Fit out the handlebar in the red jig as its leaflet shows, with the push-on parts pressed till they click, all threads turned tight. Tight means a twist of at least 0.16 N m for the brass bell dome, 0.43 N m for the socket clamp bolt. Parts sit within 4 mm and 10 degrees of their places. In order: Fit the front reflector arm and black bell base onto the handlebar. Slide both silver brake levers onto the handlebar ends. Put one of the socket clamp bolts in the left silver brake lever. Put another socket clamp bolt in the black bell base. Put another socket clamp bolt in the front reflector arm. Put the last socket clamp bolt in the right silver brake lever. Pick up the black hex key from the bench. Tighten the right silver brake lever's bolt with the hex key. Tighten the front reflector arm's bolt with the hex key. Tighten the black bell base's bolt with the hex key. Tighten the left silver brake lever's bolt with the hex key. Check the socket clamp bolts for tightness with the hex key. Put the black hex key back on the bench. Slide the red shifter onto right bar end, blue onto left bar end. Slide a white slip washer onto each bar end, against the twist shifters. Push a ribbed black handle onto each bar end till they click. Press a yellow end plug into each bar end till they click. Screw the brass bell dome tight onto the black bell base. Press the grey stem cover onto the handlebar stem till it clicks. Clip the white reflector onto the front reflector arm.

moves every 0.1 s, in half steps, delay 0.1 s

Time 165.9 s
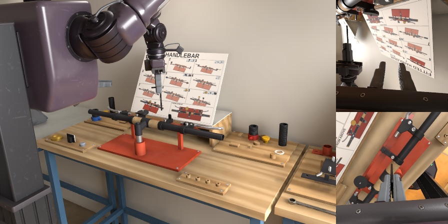C518 R487581534500600500532500405004e514479466 L430580583599508507493500600025e304524547

R536500471499390499500e518524493 L437494573
R536498471499392499500e517522495 L444494563
R536498474500390500500e517522495 L451494556
R537498475500390500500e513518496 L461496543
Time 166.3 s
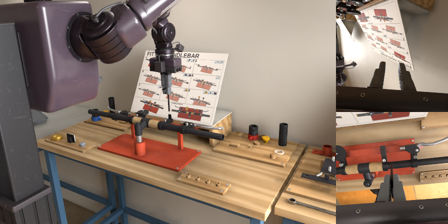C518 R495581528500600500592500460004e519483458 L417578599599508507493500600025e302523545

R539500474500390500500e506510497 L471498531
R537498475500390500500e507512499 L480498520
R537498478500392500500 L487500510
R536498479499394499500e506512509
